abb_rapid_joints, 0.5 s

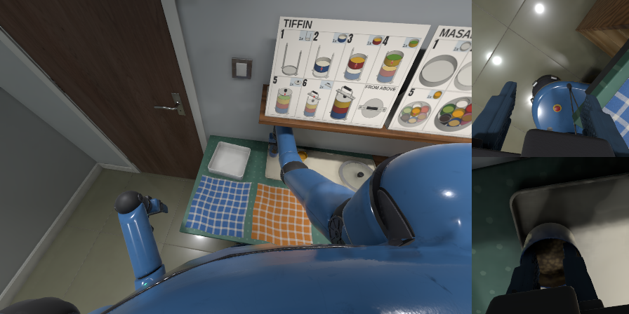R joints 20 35 51 0 -86 6, 601 -403 45, 0 -1 -100, -43 -90 1, 28. L joints 8 -9 121 1 -104 -8, 398 255 105, 15 0 -99, 0 -100 0, 70. Torso joints 719. Base. Camera 98 -20 853, 53 -16 -83, -28 -96 0
T_ROB_R: MoveAbsJ [19.7,35.4,50.5,-0.4,-86.0,5.7], vmax, fine, tool0;
T_ROB_R: g_MoveTo 28.0;
T_ROB_L: MoveAbsJ [8.0,-9.0,121.4,1.3,-104.0,-7.6], vmax, fine, tool0;
T_ROB_L: g_MoveTo 70.0;
Set_torso [718.8];
Set_base [0.0,0.0,0.0];

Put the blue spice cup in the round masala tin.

T_ROB_R: MoveAbsJ [19.9,33.4,59.8,-0.4,-93.2,5.4], vmax, fine, tool0;
T_ROB_R: g_MoveTo 30.7;
T_ROB_L: MoveAbsJ [8.0,-9.1,121.5,1.4,-104.0,-7.7], vmax, fine, tool0;
Set_base [-0.1,-0.1,0.0];
